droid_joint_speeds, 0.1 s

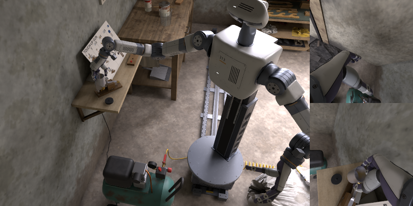R joints 21 54 17 75 52 -79 -15, 529 -635 206, -2 -1 -100, 99 -13 -1, 38, tips 15 10 124, 15 83 126, 6 43 74, -10 40 65, -22 39 59. L joints -4 55 33 125 -118 82 -73, 492 411 352, 61 -64 -47, -45 -76 46, 96, tips 15 12 123, 21 -106 124, 4 -106 125, -13 -107 122, -28 -104 102. Torso joints 813. Base. Camera 984 483 1215, -42 -53 -74, -76 65 -3

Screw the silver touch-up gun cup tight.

[1.04, 0.10, -0.67, -1.30, 0.81, -0.67, -2.39, 0.67, 0.000, 0.000, 0.000, 0.000, 0.000, 0.000, 0.000, 0.000, 0.000, 0.000, 0.000, 0.000, 0.000, 0.000, 0.000, 0.00, 0.00, -0.01, -0.01, 0.00, 0.00, 0.00, 0.00, 0.000, 0.000, 0.000, 0.000, 0.000, 0.000, 0.000, 0.000, 0.000, 0.000, 0.000, 0.000, 0.000, 0.000, 0.000, 0.000, 0.000, 0.000, 0.00]
